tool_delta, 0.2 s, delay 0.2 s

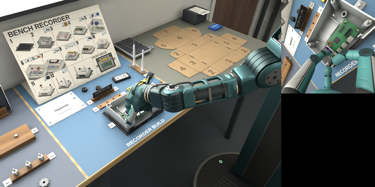R -33 628 638, -37 87 33, 63 50 -59, 11, tips 0 -1 154, 17 10 112, -17 10 112. Base. Camera 1486, 0 65 76, 100 -1 0

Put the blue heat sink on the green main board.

R501488490464501500499t500501499i500500500m500500501 B500500500
